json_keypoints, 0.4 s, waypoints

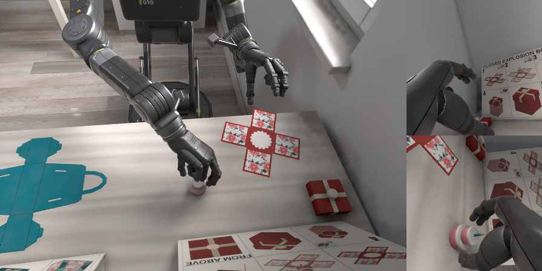R 713 101 48, 34 -5 -94, 37 92 9, 57, tips 15 11 124, 24 83 126, 6 83 125, -10 40 66, -21 39 59. L 558 275 178, 87 4 -50, -44 -41 -80, 89, tips 15 5 125, 24 -99 125, 6 -99 125, -10 -40 66, -21 -39 60. Base. Camera 979 68 638, -55 8 -83, 7 100 6
{"right": {"points": [671.5, 106.5, 160.8, 698.4, 65.7, 44.7, 726.7, 136.5, 51.6], "thumb": [15.1, 11.2, 124.4], "index": [23.6, 82.6, 125.5], "middle": [6.5, 82.8, 125.1], "ring": [-9.7, 39.9, 66.1], "little": [-21.5, 39.3, 59.4]}, "left": {"points": [454.4, 270.9, 238.2, 534.2, 253.4, 134.9, 582.4, 297.6, 221.9], "thumb": [15.0, 5.1, 124.8], "index": [23.6, -98.8, 125.5], "middle": [6.4, -98.7, 125.5], "ring": [-9.7, -39.9, 65.9], "little": [-21.4, -39.2, 59.7]}, "base": [0.0, 0.0, 0.000]}

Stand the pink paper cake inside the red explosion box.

{"right": {"points": [676.7, 107.9, 156.8, 703.9, 67.8, 40.8, 731.7, 137.2, 47.5], "thumb": [15.2, 13.0, 124.4], "index": [23.6, 81.2, 125.5], "middle": [6.5, 81.4, 125.1], "ring": [-9.7, 39.9, 66.2], "little": [-21.2, 39.3, 60.2]}, "left": {"points": [454.2, 271.2, 238.6, 534.0, 253.6, 135.1, 582.3, 298.0, 222.6], "thumb": [15.1, 5.4, 124.8], "index": [23.6, -99.3, 125.6], "middle": [6.4, -98.9, 125.5], "ring": [-9.8, -40.0, 66.3], "little": [-21.4, -39.2, 60.0]}}
